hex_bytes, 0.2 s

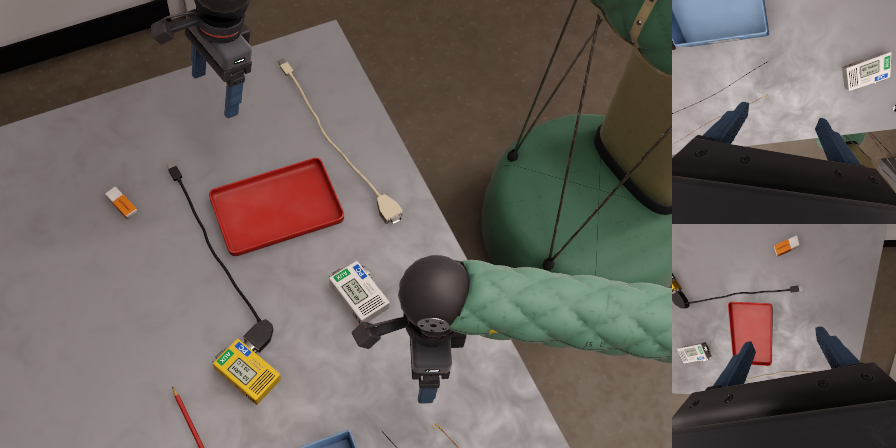R -190 1154 896, -15 98 -13, -58 2 82, 85. L 114 1202 475, 1 100 0, -1 0 100, 94. Camera 2213, 0 87 50, 100 0 0

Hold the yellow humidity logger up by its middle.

7F06F480F84B91A773482A3984A8C88047FD9842C6
